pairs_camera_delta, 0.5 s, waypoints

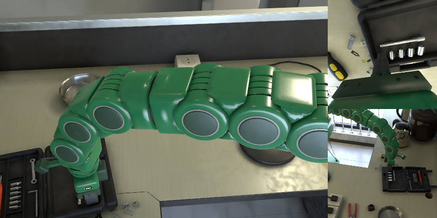R -173 214 844, 0 73 68, -26 -66 71, 0. Camera 759, 0 -74 -68

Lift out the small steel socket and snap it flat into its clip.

position x=-16 y=-3 z=-9 rotation rx=-4.4 ry=-10.3 rz=+10.7 grip=+13
